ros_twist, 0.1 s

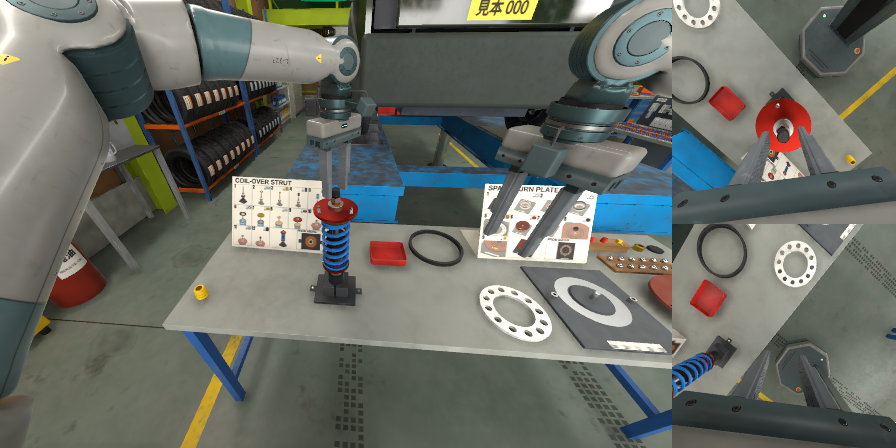R 437 -295 419, 0 1 -100, -90 -44 0, 50. L 649 1 402, 0 1 -100, -77 64 0, 50. Base. Head 0 36. Camera 143 -2 662, 81 0 -59, 0 -100 0

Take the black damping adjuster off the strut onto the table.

right_twist: {linear: {x: 0.000, y: 0.000, z: 0.000}, angular: {x: 0.00, y: 0.00, z: 0.00}}
right_gripper: {position: 0.050}
left_twist: {linear: {x: 0.000, y: 0.000, z: 0.000}, angular: {x: 0.00, y: 0.00, z: 0.00}}
left_gripper: {position: 0.050}
cmd_vel: {linear: {x: 0.000, y: 0.000}, angular: {z: 0.00}}
head: {pan: 0.00, tilt: 0.00}
